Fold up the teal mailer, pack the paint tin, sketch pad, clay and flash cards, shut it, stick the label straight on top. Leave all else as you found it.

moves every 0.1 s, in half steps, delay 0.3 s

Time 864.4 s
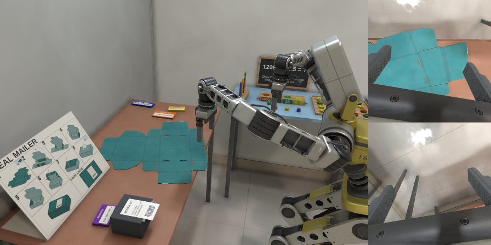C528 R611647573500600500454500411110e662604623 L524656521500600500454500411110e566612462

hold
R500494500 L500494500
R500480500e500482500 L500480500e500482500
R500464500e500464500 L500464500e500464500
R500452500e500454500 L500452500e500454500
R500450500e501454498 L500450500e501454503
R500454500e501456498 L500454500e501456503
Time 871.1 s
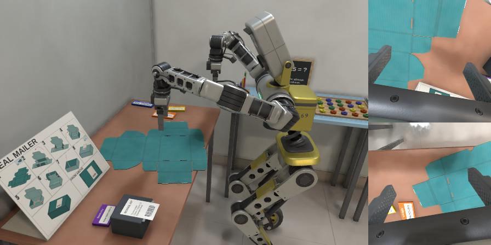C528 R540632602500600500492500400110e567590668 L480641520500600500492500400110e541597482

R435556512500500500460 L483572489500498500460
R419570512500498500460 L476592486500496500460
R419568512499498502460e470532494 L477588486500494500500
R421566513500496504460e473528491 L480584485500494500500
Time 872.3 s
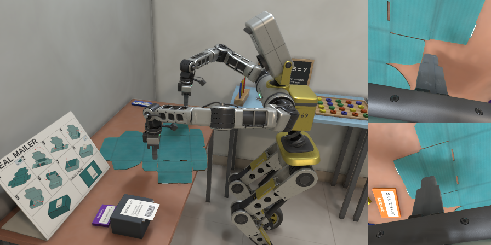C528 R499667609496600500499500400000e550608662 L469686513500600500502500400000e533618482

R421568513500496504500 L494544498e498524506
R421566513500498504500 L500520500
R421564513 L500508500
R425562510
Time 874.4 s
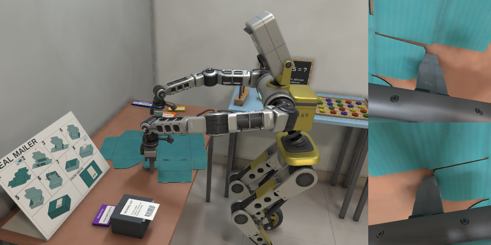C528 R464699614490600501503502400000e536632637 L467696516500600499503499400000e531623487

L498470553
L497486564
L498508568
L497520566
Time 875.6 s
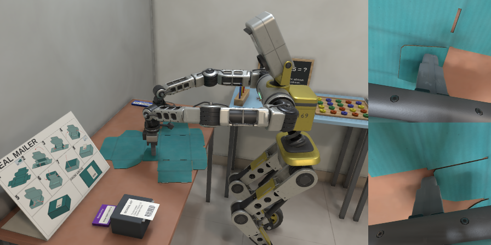C528 R464699614490600501503501400000e536633637 L466697542500600500502500400000e526628506

R500502478
R500496478
R500484478
R499470476496498498500
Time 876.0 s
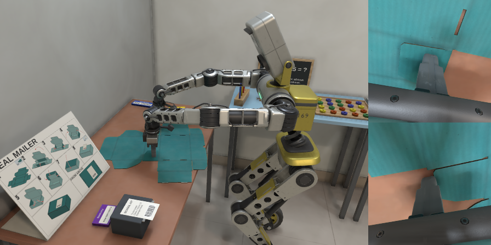C528 R464699614490600501502502400000e536633636 L466698542500600500502500400000e526628506

R501458472
R501452466
R501452455
R502460447
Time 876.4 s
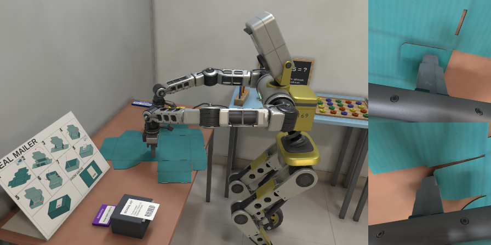C528 R464695613491600502503502400000e536630636 L466698542500600500503500400000e526628506

R502474438496500500500
R502492432497500503500
R502508432498500504500
R502520432498498506500
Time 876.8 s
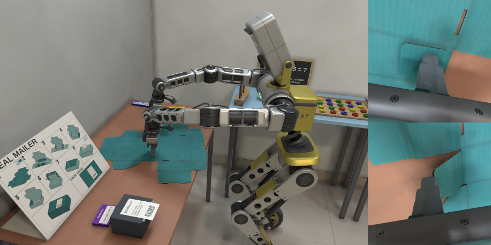C528 R464685605490600501502501400000e536626631 L466698542500600500503500400000e526628506

R502538438498500506500
R502548449500500506500
R500548468500500504500
R499538482
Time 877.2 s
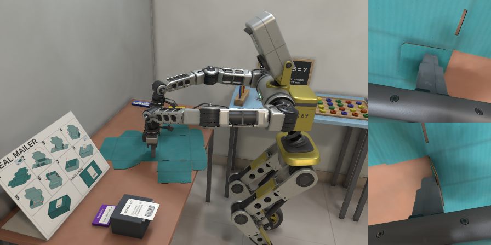C528 R465688591487599500503500400000e535628624 L466698542500600500503500400000e526628506

R499526491499500502500 L501508503
R501516498499502502500 L501504503e501492503
R506510507500508496500 L496504509500508500500
R511508515499516491500 L489504517501518503500
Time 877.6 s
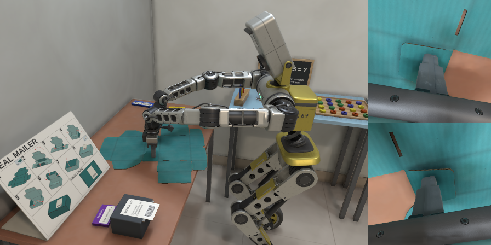C528 R465697584484599500503500400000e535632621 L466698542500600500503500400000e526628506

R518508520501520487500 L484504524501522503500
R518508518501520487500 L486504523501520503500
R513508512499514491500 L492504514501512503500
L495504507
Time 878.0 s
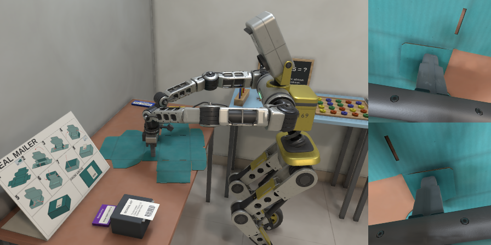C528 R466697586487599500495499400000e535632622 L464698544499600500495500400000e526628510

L497504503500502500500
hold
hold
R501486509501496498500 L500484500501496498500
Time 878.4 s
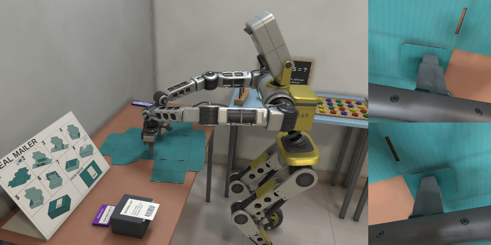C528 R468697587491600501487499401000e535632622 L463698546498600500488500401000e526629512

R498466516502492496500 L502464494502492496500
R497446527500494496500 L501444481
R502440533499498493500 L498440467
R505444556499500491500 L493442443
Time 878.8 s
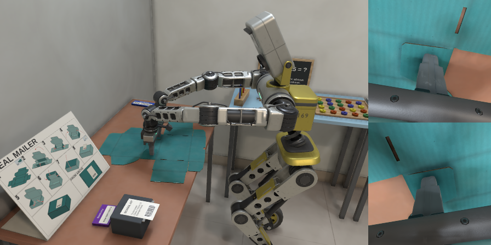C528 R468696589491600501489500401000e535630623 L463696546499600500489500401000e526627512

R508452575500500489500 L496452425
R525474582e513470579 L512474414498500499500e517468427
R543500578 L531498413
R560516575 L547516418
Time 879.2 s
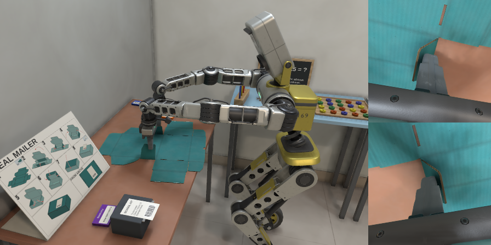C528 R468684598497600500490500400000e536624630 L462684537500600501491501400000e527621503

R565520568501500498500 L552522422
R568522565 L555522423
R568524565 L556522426
R568526565 L556526426e548498427
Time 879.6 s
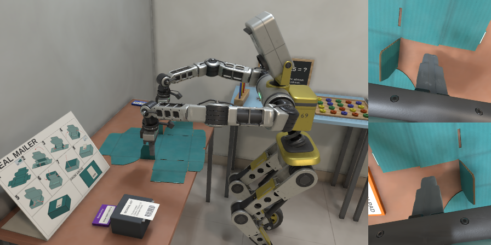C528 R478684615499600500490500400000e542620653 L469684519500600500491500400000e533617483

R564532565 L552534426e548500435
R553546561499500497500 L542548431
R539560553 L530558439
R521552533 L515550463
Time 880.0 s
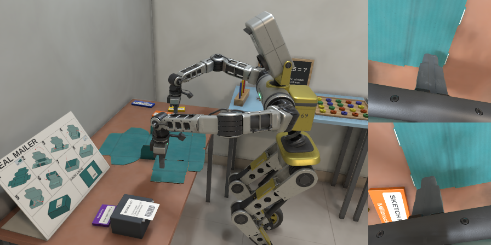C528 R493689629499600500491500400000e553621671 L481689502500600500491500400000e543617466

R509532510 L505534489
R499514491 L501514513
R498504484 L502502527
R498502484 L502500527
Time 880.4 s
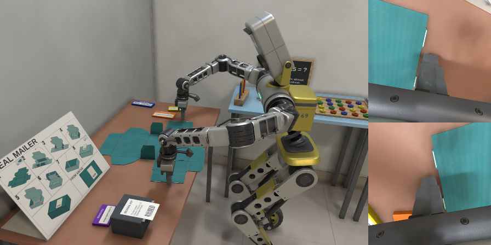C528 R500699638500600500490500400000e558625676 L486699492500600500491500400000e547621461

L501494513
L501482509
L499468513
L499456519
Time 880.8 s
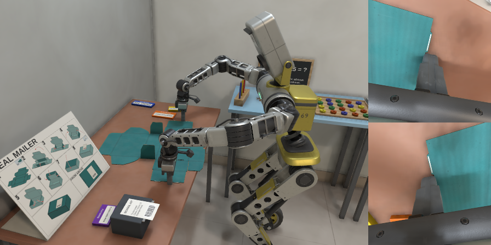C528 R500700636500600501490501400000e557625675 L487700495500600499491499400000e546621462

L500450526
L501448539e498472510
L504454549
L503468560
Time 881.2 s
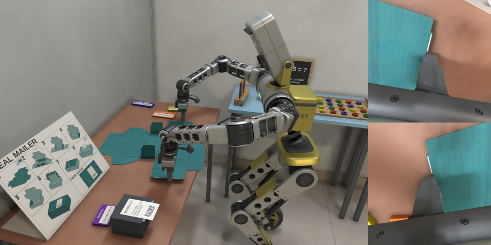C528 R500700636500600501490501400000e557625675 L487693496500600499491499400000e547618462

L504484564
L504496558
L503494545
L501494524
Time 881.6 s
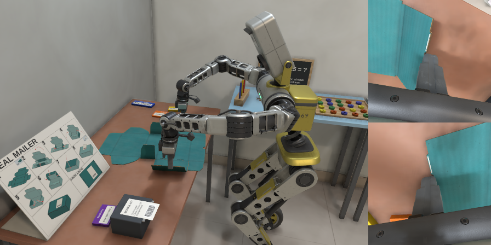C528 R500700636500600501490501400000e557625675 L488684506500600499491499400000e544614466

L499496497
L496500464
L494506435e523506471
L493518422e526508468
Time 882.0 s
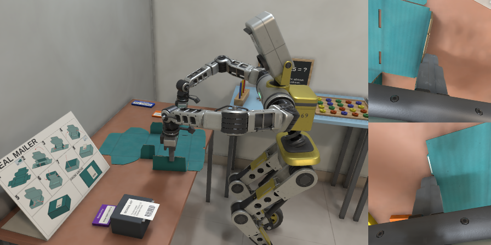C528 R500700636500600501490501400000e557625675 L488683513500600499491499400000e543613468

L499520428
L525502461
L554482496
L574480526
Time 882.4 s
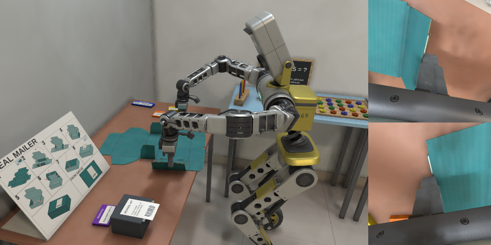C528 R500700636500600500490500400000e557625675 L487685500500600500491500400000e548615462

L581496540
L572522545e516500487
L557546545e500502500
Re497496497 L538568544
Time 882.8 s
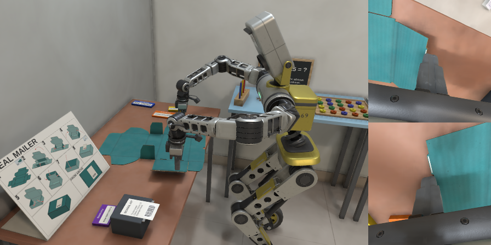C528 R500700636500600500490500400000e557625675 L499683500500600500491500400000e555615455

L525576539
L512560522
R500504496 L505534509e494520500
R499504491 L501512509e496518498
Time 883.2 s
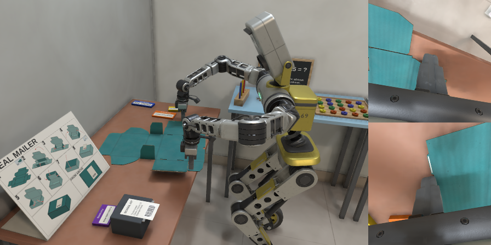C528 R500700636500600500490500400000e557624675 L511694509500600500491499400000e553616457

R498504484 L500502515e496512500
R497502486
R498496488 L500502504
R498484488
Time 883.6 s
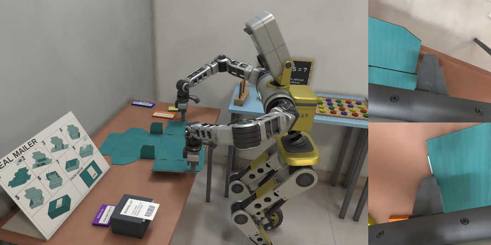C528 R500700635500600501490501400000e556624675 L512700512500600500491500400000e551620457

R500468485
R498454478
R498448469
R498450458
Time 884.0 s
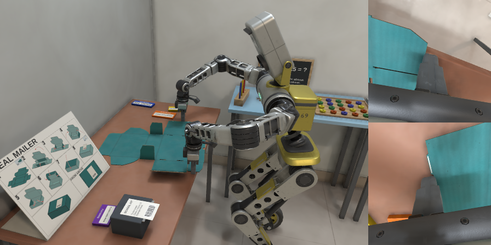C528 R500698635500600501490501401000e557623674 L512700513500600499491499400000e551620457

R497456449
R497470440
R497486434
R497496440e477488467
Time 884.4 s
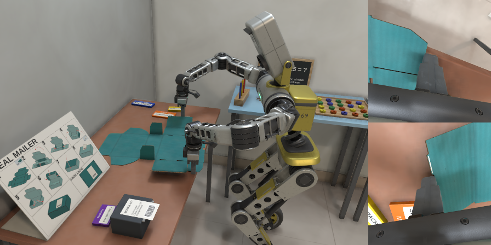C528 R499687630500600502490502401000e555619672 L512700513500600499491499400000e551620458

R495492455e483490473
R497492477e489496485
R500496500
R503502536
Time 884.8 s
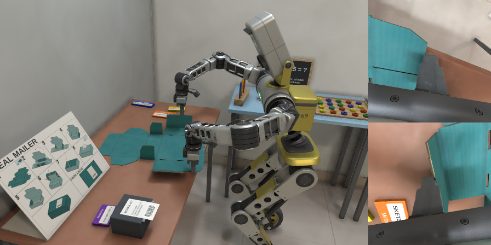C528 R498684618500600501491501400000e550616666 L512700513500600499491499400000e551620457

R506506565
R507516578
R510520571
R531502534
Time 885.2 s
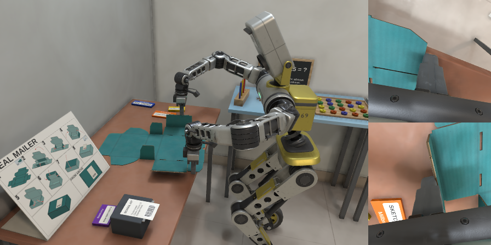C528 R499683622500600500490500400000e553617670 L512700513500600499491499400000e551620457

R554480494
R567480463e522480515
R571498447
R564522444
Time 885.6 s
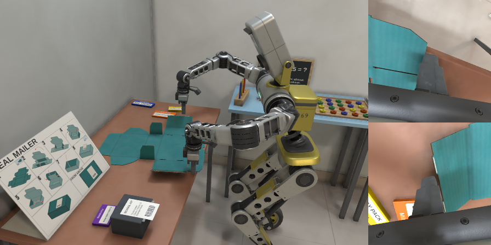C528 R504684632500600500490500400000e560618677 L512700513500600499491499400000e550620458

R550546447
R533568451
R519576458
R508550475
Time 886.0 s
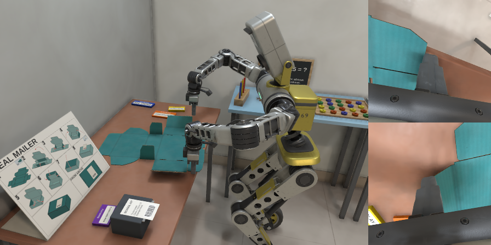C528 R518686621500600500490500400000e560617677 L512700513500600500491500400000e550620458

R503518493
hold
R500500500
R498502499
